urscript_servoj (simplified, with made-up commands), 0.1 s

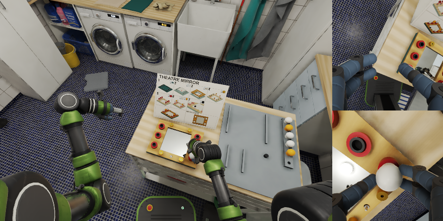R joints -10 -21 109 14 -50 157, 380 -145 77, 0 0 -100, -89 -46 0, 29, tips 0 -22 143, 12 24 146, -12 23 145. L joints 21 5 114 59 -109 94, 509 251 286, 28 -19 -94, 5 -98 21, 32, tips 0 25 146, 12 -24 147, -12 -24 146. Torso joints 814. Base. Head 0 57. Camera 101 2 967, 54 0 -84, 0 -100 0
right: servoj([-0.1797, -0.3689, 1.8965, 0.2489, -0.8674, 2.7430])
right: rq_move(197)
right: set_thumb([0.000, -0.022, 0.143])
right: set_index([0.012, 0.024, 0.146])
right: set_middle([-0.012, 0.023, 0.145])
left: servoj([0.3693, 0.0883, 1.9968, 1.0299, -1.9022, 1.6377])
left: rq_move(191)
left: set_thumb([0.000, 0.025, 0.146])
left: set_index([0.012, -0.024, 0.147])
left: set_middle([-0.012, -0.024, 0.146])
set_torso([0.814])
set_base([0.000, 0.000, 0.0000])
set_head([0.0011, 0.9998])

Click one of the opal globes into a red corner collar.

right: servoj([-0.1781, -0.3735, 1.9110, 0.2498, -0.8789, 2.7446])
right: rq_move(227)
right: set_thumb([0.000, 0.004, 0.132])
right: set_index([0.012, 0.001, 0.138])
right: set_middle([-0.012, 0.004, 0.139])
left: servoj([0.3692, 0.0883, 1.9982, 1.0303, -1.9029, 1.6387])
set_base([0.000, 0.000, -0.0002])
